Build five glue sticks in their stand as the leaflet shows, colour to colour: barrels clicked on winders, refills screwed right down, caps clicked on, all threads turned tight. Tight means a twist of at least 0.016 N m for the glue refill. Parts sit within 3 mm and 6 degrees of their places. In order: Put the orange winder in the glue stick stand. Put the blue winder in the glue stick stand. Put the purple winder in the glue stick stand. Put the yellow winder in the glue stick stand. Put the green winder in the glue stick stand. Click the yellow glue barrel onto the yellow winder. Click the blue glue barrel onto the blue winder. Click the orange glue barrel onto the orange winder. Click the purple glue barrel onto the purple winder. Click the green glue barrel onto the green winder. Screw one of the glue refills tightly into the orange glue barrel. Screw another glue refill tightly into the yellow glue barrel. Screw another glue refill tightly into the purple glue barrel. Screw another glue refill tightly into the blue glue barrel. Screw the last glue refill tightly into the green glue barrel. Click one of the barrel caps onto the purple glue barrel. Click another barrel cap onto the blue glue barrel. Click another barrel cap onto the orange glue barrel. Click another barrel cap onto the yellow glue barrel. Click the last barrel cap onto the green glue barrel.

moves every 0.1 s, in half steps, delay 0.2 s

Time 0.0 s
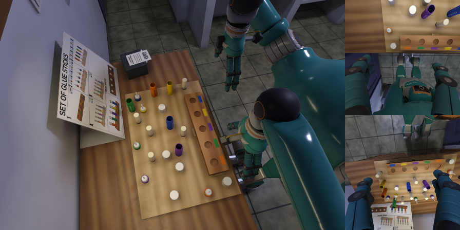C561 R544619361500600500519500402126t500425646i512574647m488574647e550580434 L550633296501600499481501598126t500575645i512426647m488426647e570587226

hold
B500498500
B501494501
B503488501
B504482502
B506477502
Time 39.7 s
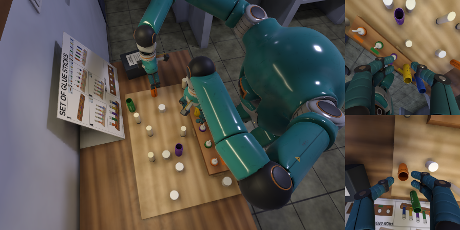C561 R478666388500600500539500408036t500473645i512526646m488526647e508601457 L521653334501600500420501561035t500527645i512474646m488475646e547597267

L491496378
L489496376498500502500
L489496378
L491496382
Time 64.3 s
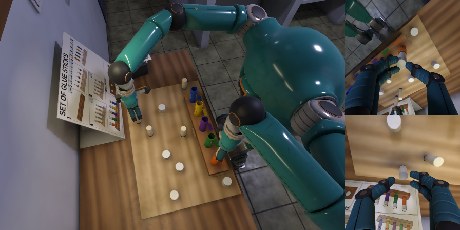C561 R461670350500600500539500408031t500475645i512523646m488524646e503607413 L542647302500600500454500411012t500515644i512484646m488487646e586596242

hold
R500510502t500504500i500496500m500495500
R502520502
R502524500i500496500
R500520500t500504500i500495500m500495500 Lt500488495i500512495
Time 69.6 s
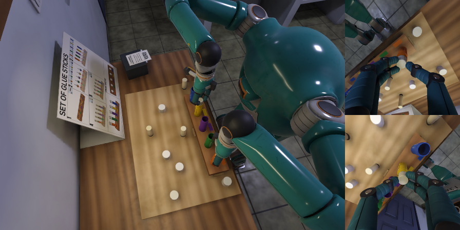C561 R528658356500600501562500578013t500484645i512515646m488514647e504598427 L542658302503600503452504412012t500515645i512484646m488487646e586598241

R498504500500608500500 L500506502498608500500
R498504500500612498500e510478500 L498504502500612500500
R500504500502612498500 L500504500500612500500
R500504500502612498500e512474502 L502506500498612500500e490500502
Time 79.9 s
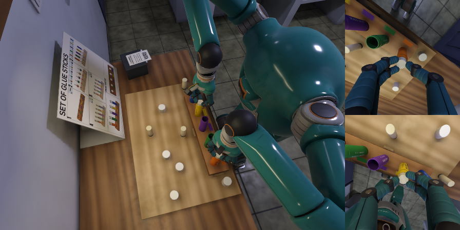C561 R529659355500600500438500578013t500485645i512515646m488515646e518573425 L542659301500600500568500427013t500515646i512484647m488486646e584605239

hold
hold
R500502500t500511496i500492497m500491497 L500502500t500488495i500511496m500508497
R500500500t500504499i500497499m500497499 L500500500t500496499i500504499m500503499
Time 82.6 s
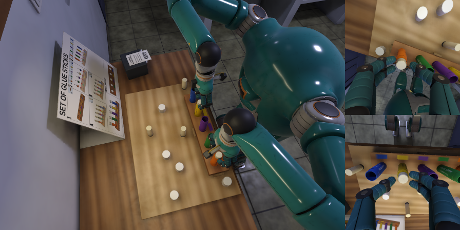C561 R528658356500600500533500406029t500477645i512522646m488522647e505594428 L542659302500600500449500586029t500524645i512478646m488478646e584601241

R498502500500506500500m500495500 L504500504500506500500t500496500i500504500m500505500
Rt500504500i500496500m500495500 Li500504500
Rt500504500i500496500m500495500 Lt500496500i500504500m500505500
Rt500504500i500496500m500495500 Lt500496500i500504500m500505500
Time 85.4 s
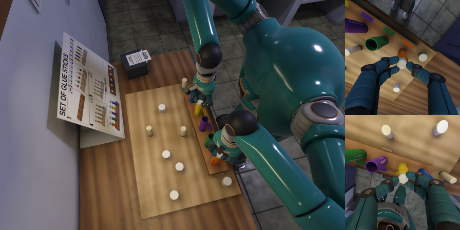C561 R528659356500600500444499583013t500484645i512515646m488514646e518572425 L543660302500600500568500427014t500517644i512485646m488486646e585604240

R500498500500496500500t500496500i500504500m500504500 L500498500500494500500t500504500i500496500m500496500
R500488500498478500500t500493500i500507500m500509500 L500484500500474500500t500506500i500494500m500492500
R498474502498456500500t500495500i500505500m500507500 L496470502500450500500t500504500
R493460516500430500500 L481470521500424500500
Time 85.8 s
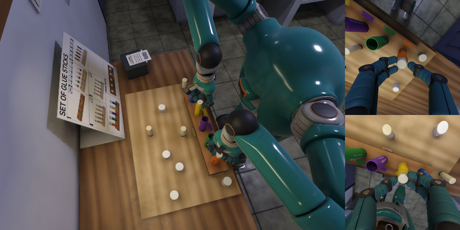C561 R528658356500600500441499581021t500480645i512519646m488517647e518572425 L543659302500600500571500430022t500521645i512481646m488483646e585604240

R487454533500408500500e492512548 L466476539500402500500
R480476551500400500500e487522565 L452496554502392500500t500501500
R477504565498400502500e485534573 L444516560502390500500
R477522573500400500500e485544579 L441526564500388500500e414496546
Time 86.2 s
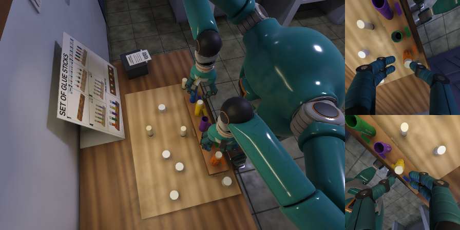C561 R526650362500600500404500527030t500476645i512523646m488523647e515576435 L536654309500600500600500495030t500524645i512477646m488477646e573602244

R475528575500398500500e489548579 L441526564500386500500t500500501e420494553
R475532573500396502500e497546578 L441530564502386500500e426498553
R475534573500394502500e503544576 L441534564502384502500e434502559
R477536571500394500500e509544574 L448536556500384502500e444504554
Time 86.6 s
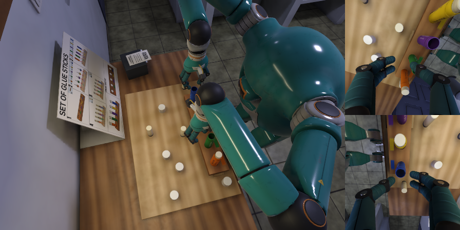C561 R521655377500600499408500461030t500476645i512523646m488524647e513584449 L525659322500600499577500564031t500525645i512477646m488476646e559601253

R477536569500394500500e515542569 L456536546500388502500e456504546
R480538559500394502500e514538557 L471536531502404500500e473506531
R484538545500396502500e512532544 L485528517502430502500
R489534528500412502500 L494518506500460502500
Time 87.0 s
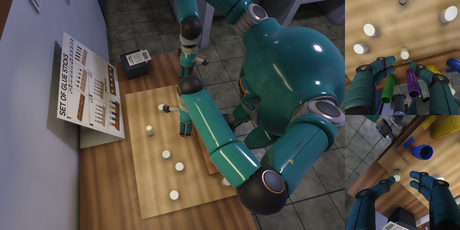C561 R516663392500600500464500407030t500476645i512523646m488524647e515593466 L514667334501600499503501600030t500524646i512477646m488476646e546602265

R495528514500434500500 L498510502500484500500
R498516506500464500500
R500506502500488500500
hold
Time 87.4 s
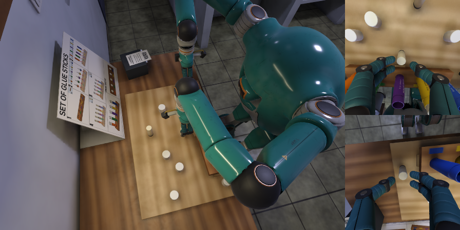C561 R514670398501600500522499402030t500476645i512523646m488524647e517599472 L513671335500600500477500597030t500524646i512477646m488476646e544602268

hold
hold
L502512500t500497500i500502501m500502501
L502522500t500495500i500504501m500504501
L502524500t500495500i500504500m500505500
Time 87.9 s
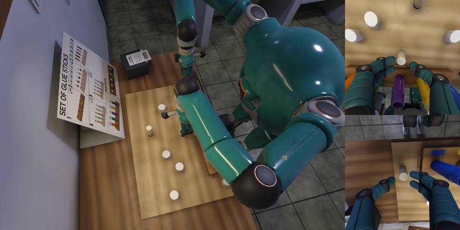C561 R514670398501600500524499403030t500476645i512523646m488524647e517600473 L513671335500600500477500597030t500524646i512477646m488476646e544602268

L500518500t500495500i500506500m500506500
L500510500t500495500i500506500m500506500
L500504500t500495500i500505500m500506500
Lt500495500i500503500m500506500
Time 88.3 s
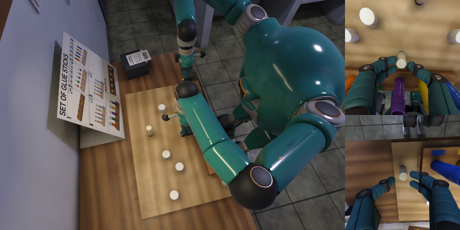C561 R514670398501600500524499403030t500476645i512523646m488524647e517600473 L513675335500600500477500597020t500518646i512481647m488482647e543605268

Lt500498499i500502499m500502499
Lt500493497i500506498m500505498
Lt500488495i500511496m500509496
L500496500500498500500t500484493i500513495m500512495
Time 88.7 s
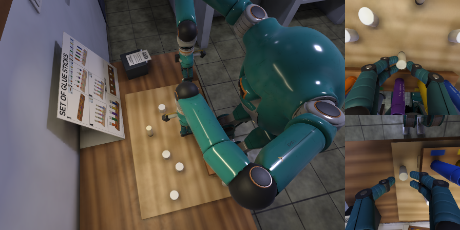C561 R514670398500600500524499403030t500476645i512523646m488524647e517600473 L513675335500600500477500597016t500517646i512483647m488484647e543605268

L500474500500480500500
L502446500500460500500i500513495
L508418502500436500500m500512496
L516400503500418500500
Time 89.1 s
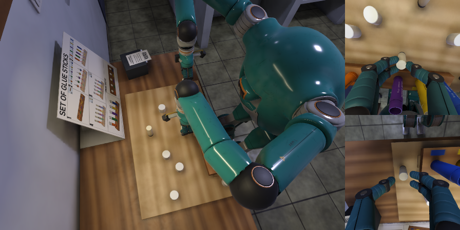C561 R514670398501600500524499403030t500476645i512523646m488524647e517600473 L513670335500600500463500593013t500515645i512484647m488485646e544602267

L534398507500410500500e532430503
L552408510502408500500
L571432513502408500500
L577460515500412498500
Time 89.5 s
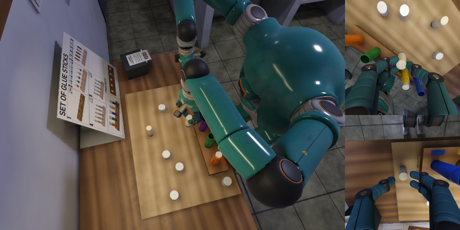C561 R514670398501600500524499403030t500476645i512523646m488524647e517600473 L519651336500600500418500558013t500515645i512484647m488486647e549592268

L558494510500428498500e524468501
L532516507502446498500
L514518503502472498500
L502508500t500488495i500511496m500510496
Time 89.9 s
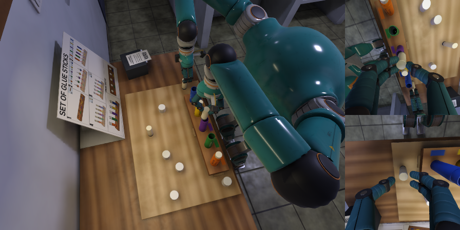C561 R514670398501600500524499403030t500476645i512523646m488524647e517600473 L533645338499600500400499502013t500515645i512484647m488486647e556582267

Lt500490496i500509497m500508497
hold
hold
hold
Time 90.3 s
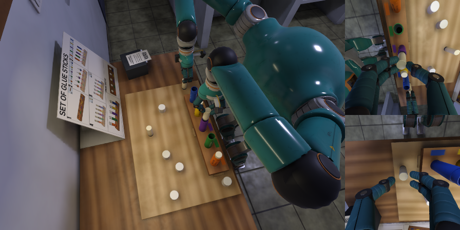C561 R514670398501600500524499403030t500476645i512523646m488524647e517600473 L533646338500600500400500495013t500515645i512484647m488486647e557582267

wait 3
L500504500
L500508500
L500508500
L500508500
hold
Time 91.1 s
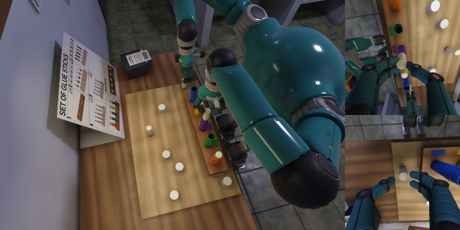C561 R514670398501600500524499403030t500476645i512523646m488524647e517600473 L533647338500600500400500495013t500515645i512484647m488486647e556582267

hold
hold
L498514502496498498500
L496532502494498496500
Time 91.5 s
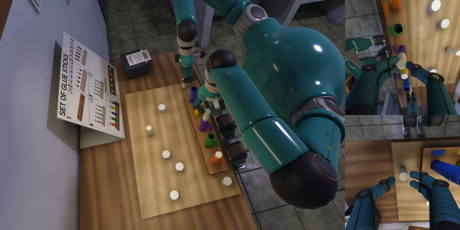C561 R514670398501600500524499403030t500476645i512523646m488524647e517600473 L533648338500600500400500495013t500515645i512484647m488486647e556582267

L496542502
L500542500
L502530498
L500518500500508500500
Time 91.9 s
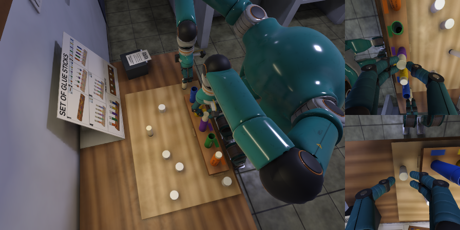C561 R514670398501600500524499403030t500476645i512523646m488524647e517600473 L533656339502600498400502494013t500515645i512484647m488486647e552585269

L500508500500548500500e494510500
L500504500500592500500t500489496i500510497m500509497e494514496
L502506500498612500500t500487495i500511496m500510496
L502506500498616500500t500486494i500512496m500511496
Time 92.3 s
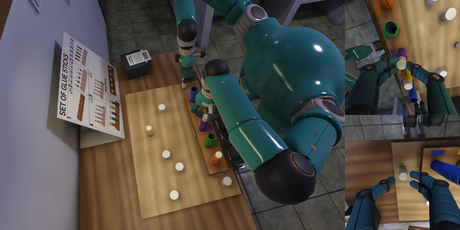C561 R514670398500600500524499403030t500476645i512523646m488524647e517600473 L533658339501600498402502518013t500515645i512484647m488486647e551587269

L502504500500616500500t500485494i500513496e494520494
L502506500500614500500m500511496
L502506500498614500500i500513495
L502504498498616500500e496522492
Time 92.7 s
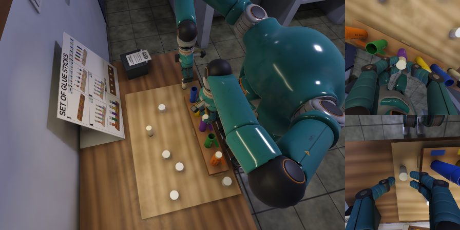C561 R514670398500600500524499403030t500476645i512523646m488524647e517600473 L533659339499600498459502591013t500515645i512485647m488486646e549592267

L500504498500616500500
L500506498500616500500
L502506498500616500500e498524490
L502506496498616500500
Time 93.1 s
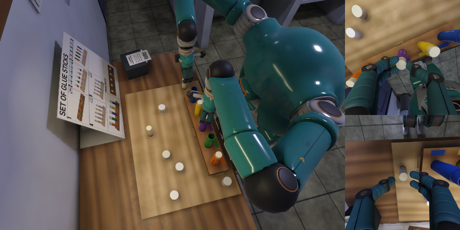C561 R514670398501600500524499403030t500476645i512523646m488524647e517600473 L534659339497600499533502594013t500515645i512485647m488486646e548596266

L500506496498614500500e498522492
L500506498500616500500
L498506498500616500500e498524492
L498506498500616500500
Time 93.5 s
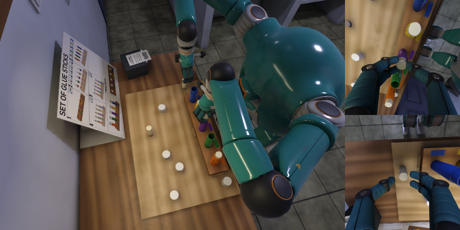C561 R514670398501600500524499403030t500476645i512523646m488524647e517600473 L534659339497600501593502536013t500515645i512485647m488486646e548601264

L498506498498616500500
L498506498498616500500e494520498
L498506498500616500500
L498506500500606500500
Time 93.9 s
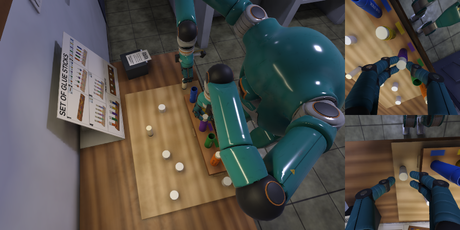C561 R514670398500600500524499403030t500476645i512523646m488524647e517600473 L534659338499600503588502452013t500515645i512485647m488486646e547606263

L498506500500568500500
hold
hold
L500504500500502500500
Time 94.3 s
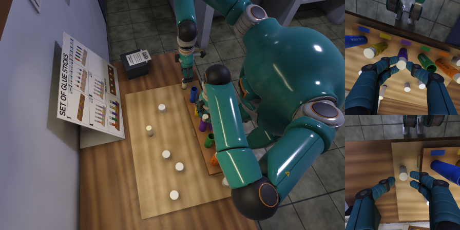C561 R514670398500600500524499403030t500476645i512523646m488524647e517600473 L533659338501600503544502410012t500515645i512485647m488486646e546610263

hold
L500506500500500500500
Lt500489496i500510497m500508497
L500504500t500496499i500503499m500503499
L500502500t500501500i500499500m500499500
Lt500502500i500498500m500498500
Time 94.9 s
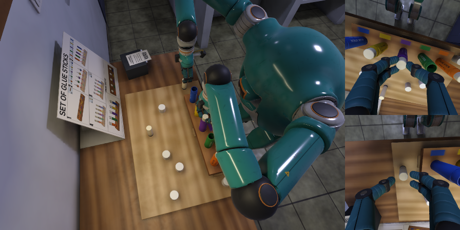C561 R514670398500600500524499403030t500476645i512523646m488524647e517600473 L533659338501600503543502410014t500516645i512484647m488485647e546610263

Lt500503500i500497500m500497500
Lt500504500i500496500m500496500
L500500500500492500500t500507500i500494500m500493500
L500498500500452500500t500505500i500496500m500495500e502486500
L502496500498408500500
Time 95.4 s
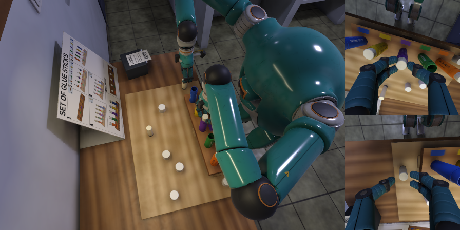C561 R514670398501600500524499403030t500476645i512523646m488524647e517600473 L533659338501600503543502410020t500519645i512481647m488483647e545610263

R500500500 L502496502498388500500e506472502
L502498502500384500500
L502496502500386498500e506472504
L500496502500386498500
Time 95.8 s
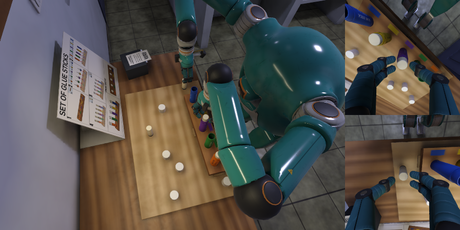C561 R514670398501600500524499403030t500476645i512523646m488524647e517600473 L534659338499600502591501458029t500524645i512477647m488478647e547605264

L498496502498384498500
L498498502500384498500e504480504
L498498502500384500500
L500500500500384500500e508476504
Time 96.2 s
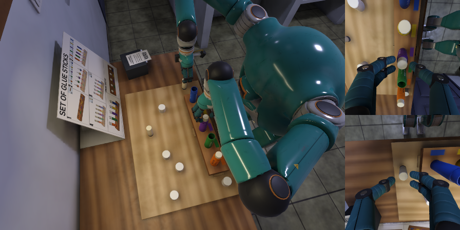C561 R514670398500600500524499403030t500476645i512523646m488524647e517600473 L534658339500600500595500532029t500524645i512477647m488478647e547601265

L500500500502384500500
L498498500502384500500e510476504
L498498500500384500500
L498500500500384498500
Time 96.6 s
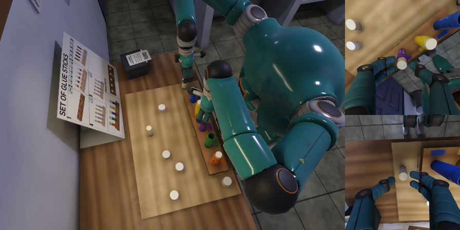C561 R514670398501600500524499403030t500476645i512523646m488524647e517600473 L533658339500600500536500593029t500524645i512477647m488478647e549596265

L500502500502384500500e510478502
L498500500500386500500
L498500500500386500500
L500500498502384500500e512478504
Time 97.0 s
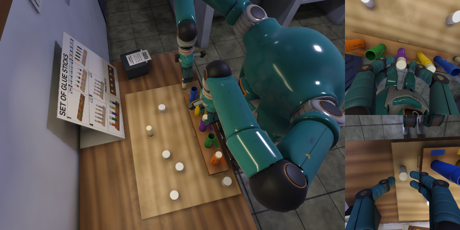C561 R514670398501600500524499403030t500476645i512523646m488524647e517600473 L533658339500600500451500587029t500524645i512477647m488478647e551591266

L500498498502384500500
L500500498500386500500
L500500498500384500500e510476508
L500500498502384500500
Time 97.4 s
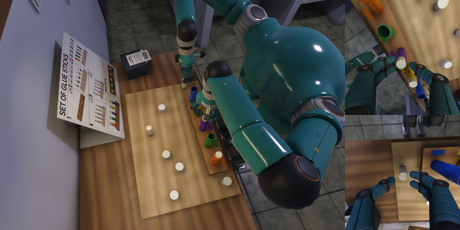C561 R514670398501600500524499403030t500476645i512523646m488524647e517600473 L533658339500600500402500519029t500524645i512477647m488478647e553586267

L500500500502384500500e514474507
L502500500502384498500
L502498500502384498500
L502500498500392500500e512474510
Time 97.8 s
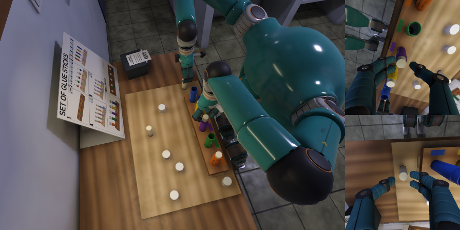C561 R514670398501600500524499403030t500476645i512523646m488524647e517600473 L533658338500600500430500429029t500524645i512477647m488478647e556580269

L500500498500432500500
hold
hold
L500500500500500500500
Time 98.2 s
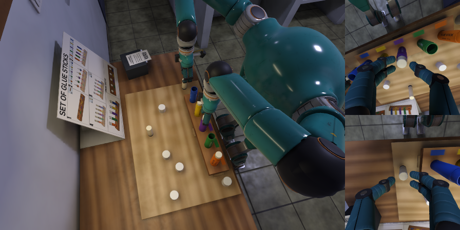C561 R514670398500600500524499403030t500476645i512523646m488524647e517600473 L533658338500600500485500401029t500524645i512477647m488478647e558577270

hold
hold
L500500500500504500500t500496500i500505500m500504500
L500500498500506500500t500495500i500506500m500505500
Lt500495500m500505500
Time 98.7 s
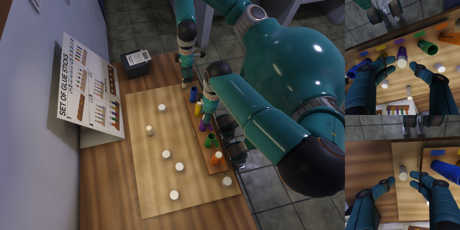C561 R514670398501600500524499403030t500476645i512523646m488524647e517600473 L533658338500600500485500401029t500524645i512477647m488478647e558577270

Lt500495500i500506500m500505500
Lt500495500i500506500m500505500
L500500500500508500500t500498500i500503500m500505500
L500502500500548500500t500501500i500501499m500505500
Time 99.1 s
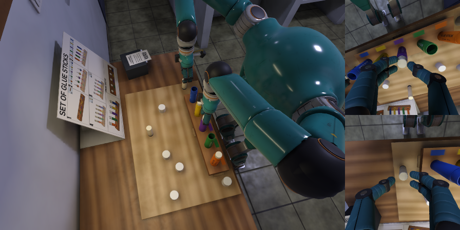C561 R514670398501600500524499403030t500476645i512523646m488524647e517600473 L533658338500600500483500401018t500518646i512483647m488483647e558577270

L500504500500592500500m500506500
L498504500498610500500t500494498i500506498m500502499e488522492
L498504500498614500500t500487495i500510497m500505497
L500504500498616500500t500482493i500513496m500508496
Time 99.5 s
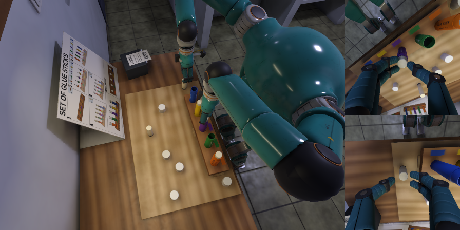C561 R514670398500600500524499403030t500476645i512523646m488524647e517600473 L533658338500600501449501414016t500519646i512484647m488487647e556580269

L500504500500614502500t500483493i500513495m500510495e490522492
L500504502500614500500i500514495m500510496
L500504502498616500500
L500504502498616500500e488522498
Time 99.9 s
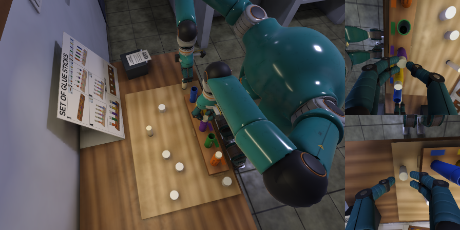C561 R514670398500600500524499403030t500476645i512523646m488524647e517600473 L533658338500600500402500483013t500516645i512485647m488487646e554585267

L500504500500614500500
L502504500500614500500e494520492
L502504500500616500500
L502506500498616500500
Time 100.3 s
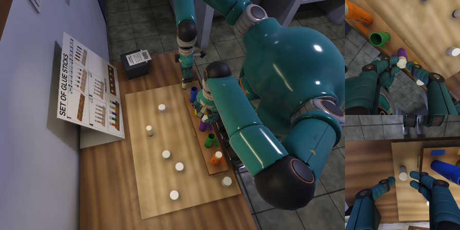C561 R514670398501600500524499403030t500476645i512523646m488524647e517600473 L533659338500600500423500564012t500516645i512485647m488488646e551590266

L502506500498616500500e492518496
L502504500500616500500
L502504500500616500500
L502506500500614500500e492522498
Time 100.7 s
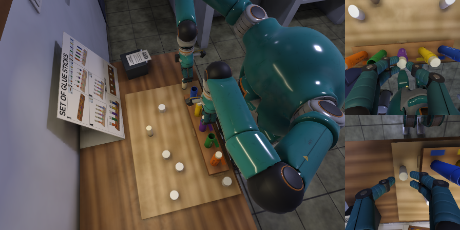C561 R514670398500600500524499403030t500476645i512523646m488524647e517600473 L533659338500600500500500600012t500516645i512485647m488488646e550594266

L500504500498614500500
L500504498498616500500
L500504498500616500500e494524496
L500504498500616500500
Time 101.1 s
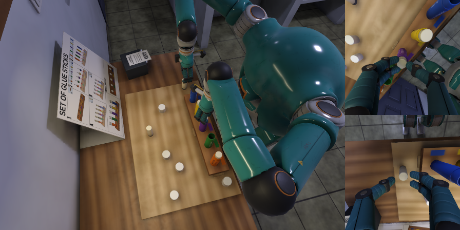C561 R514670398501600500524499403030t500476645i512523646m488524647e517600473 L534659338500600500576500565012t500516645i512485647m488488646e548599265

L500504498500616500500e494520500
L500504498498616500500
L500504500498614500500e492518502
L500506500500614500500
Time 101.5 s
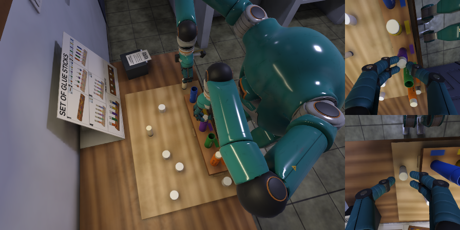C561 R514670398500600500524499403030t500476645i512523646m488524647e517600473 L534659338500600500596500472012t500516645i512485647m488488646e546605264

L498504498500608500500
L500504498500568500500
L500504500500524500500e498500502
hold
